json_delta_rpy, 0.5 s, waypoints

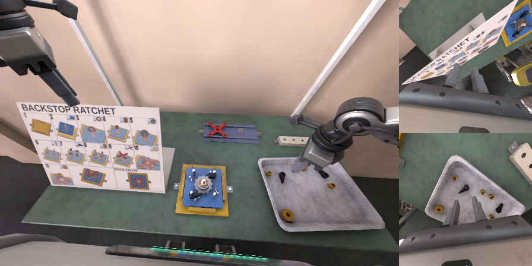R 334 -296 110, 0 0 -100, 79 -61 0, 28. L 345 304 331, 0 0 -100, -73 -68 0, 30. Base. Head 4 50. Camera 117 5 501, 64 4 -77, 7 -100 0

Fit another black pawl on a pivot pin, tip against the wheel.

{"right": {"position": {"x": 9.8, "y": -123.2, "z": -10.5}, "rotation": {"roll": 0.1, "pitch": 0.1, "yaw": -21.4}}, "left": {"position": {"x": 0.2, "y": 0.0, "z": 0.1}, "rotation": {"roll": -0.1, "pitch": 0.4, "yaw": 0.0}}, "head": {"pan": -0.2, "tilt": 0.0}}
